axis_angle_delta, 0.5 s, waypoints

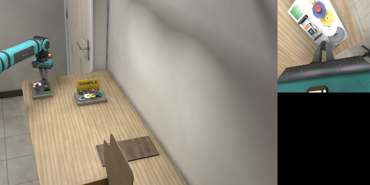R 703 401 65, 0 0 -100, -74 67 0, 14. Base. Camera 54 -1130 988, 59 61 -53, 75 -65 8

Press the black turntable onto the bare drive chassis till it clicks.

position: 0.0 0.0 -1.0; rotation: 0.66 0.18 -0.73 0.5; gripper: 0.0
base: 0.0 0.0 0.0
